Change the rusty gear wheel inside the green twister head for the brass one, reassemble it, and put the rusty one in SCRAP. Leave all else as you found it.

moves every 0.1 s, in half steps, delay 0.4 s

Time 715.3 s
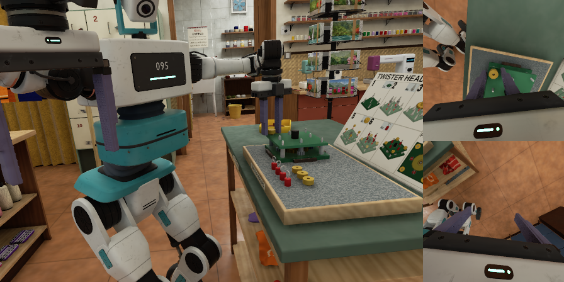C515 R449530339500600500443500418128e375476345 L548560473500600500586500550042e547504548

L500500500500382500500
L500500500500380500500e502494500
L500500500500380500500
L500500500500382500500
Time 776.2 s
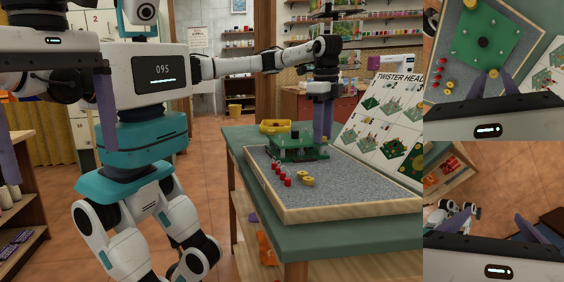C515 R449530339500600500443500418128e375477346 L580560446500600500575500566042e557501516

L492456489500486500500
L485456480500470500500
L478472469500438500500
L472490459500408500500e501488466
L467500453500396500500e500486462
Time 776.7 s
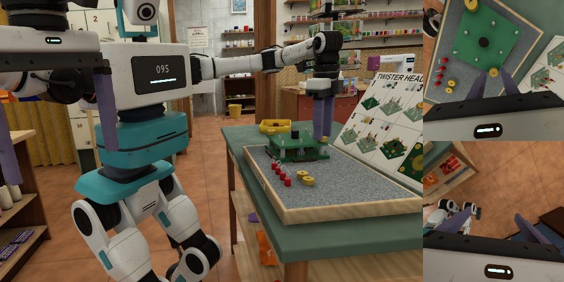C515 R449530339500600500443500418128e375477346 L580556445500600500575500566042e557500516

L463502448500392500500
L461502446500392500500
L463502446500392500500
L463502448498392500500
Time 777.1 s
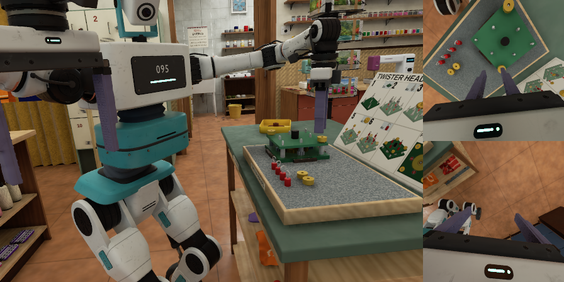C515 R449530339500600500443500418128e375477346 L576550439500600500539500592042e557497510

L463502448498392500500
L465504450498392500500
L468506455500394500500
L475510464500400500500e491492466
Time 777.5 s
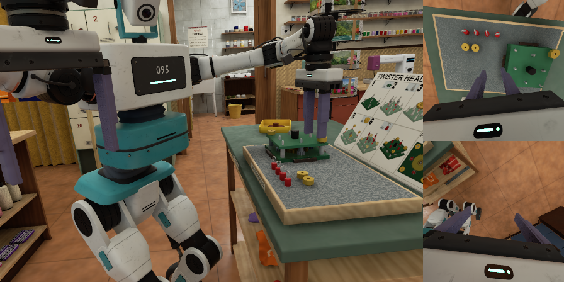C515 R449530339500600500443500418128e376477346 L567551427500600501459499591042e557495500

L480518471498412500500
L480542473498446500500
L481564475
L488562484
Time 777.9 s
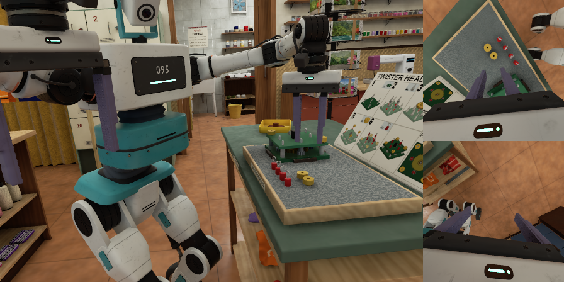C515 R449530339500600500443500418128e376477346 L560552417500600501406500534042e555494491

L497544493
L500522500
hold
hold
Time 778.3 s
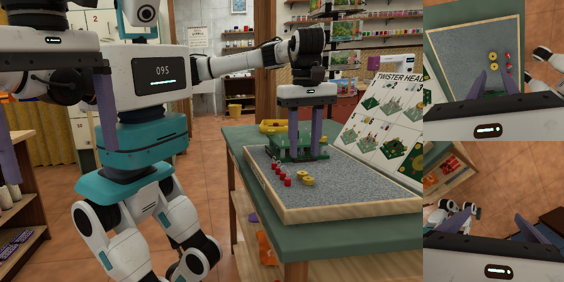C515 R449530339500600500443500418128e376478346 L555560410500600500400500492042e554496485

hold
hold
L500514500
L500528500
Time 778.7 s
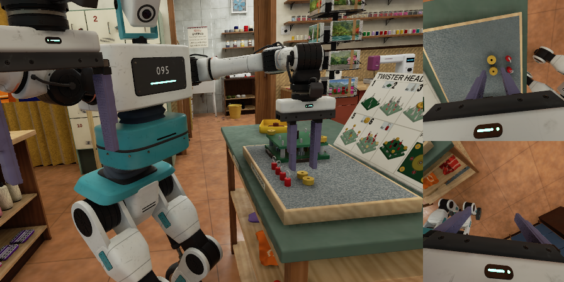C515 R449530339500600500443500418128e376478346 L555566410500600500400500492042e554499485

L500530500
L500524500
L500514500
L500504500500498500500
hold
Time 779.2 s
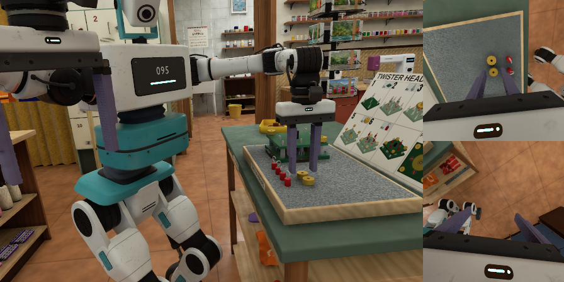C515 R449530339500600500443500418128e376478346 L555569410500600500400500492042e554501485

L500500500500500500460
L500500500500500500460
L500500500500500500460
L500500502500500500470
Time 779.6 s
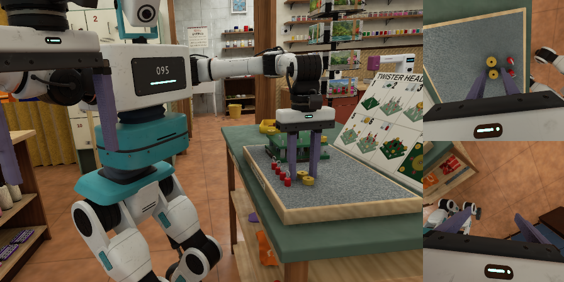C515 R449530339500600500443500418128e376478346 L555572410500600500400500492042e554502485

hold
L500500500
hold
hold
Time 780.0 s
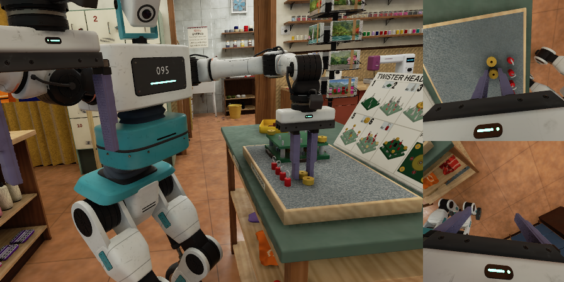C515 R449530339500600500443500418128e376478346 L555572410500600500400500491026e554502485

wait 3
L500484500
L500464500
L502434502
L503414507500498500500
L507420521500490500500
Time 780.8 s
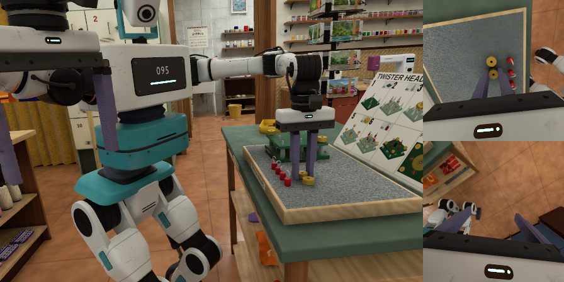C515 R449530339500600500443500418128e376478346 L555572410500600500400500491026e554502485

L511442536500474500500
L517466547500440500500
L520484556502410502500
L523494566502396502500
